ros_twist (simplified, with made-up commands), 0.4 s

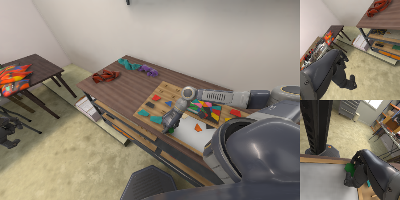R 290 -218 870, -14 -3 -99, -20 98 0, 19, tips 16 23 106, 17 70 108, 6 43 72, -10 41 64, -21 39 58. L 432 420 1012, 0 0 -100, -98 -20 0, 31, tips 15 -15 108, 16 -79 109, 6 -43 74, -10 -40 66, -21 -39 59. Base. Camera 105 -26 1418, 61 -22 -76, -34 -94 0

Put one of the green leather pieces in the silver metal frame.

right_twist: {linear: {x: -0.003, y: -0.005, z: -0.012}, angular: {x: -0.03, y: 0.12, z: 0.16}}
right_gripper: {position: 0.018}
right_thumb: {thumb_x: 0.000, thumb_y: 0.000, thumb_z: 0.000}
right_index: {index_x: 0.000, index_y: 0.000, index_z: 0.000}
right_middle: {middle_x: 0.000, middle_y: 0.000, middle_z: 0.000}
right_ring: {ring_x: 0.000, ring_y: 0.000, ring_z: 0.000}
right_little: {little_x: 0.000, little_y: 0.000, little_z: 0.000}
left_twist: {linear: {x: 0.000, y: 0.000, z: 0.000}, angular: {x: 0.00, y: 0.00, z: 0.00}}
left_gripper: {position: 0.031}
left_thumb: {thumb_x: 0.000, thumb_y: 0.000, thumb_z: 0.000}
left_index: {index_x: 0.000, index_y: 0.000, index_z: 0.000}
left_middle: {middle_x: 0.000, middle_y: 0.000, middle_z: 0.000}
left_ring: {ring_x: 0.000, ring_y: 0.000, ring_z: 0.000}
left_little: {little_x: 0.000, little_y: 0.000, little_z: 0.000}
cmd_vel: {linear: {x: 0.000, y: 0.000}, angular: {z: 0.000}}
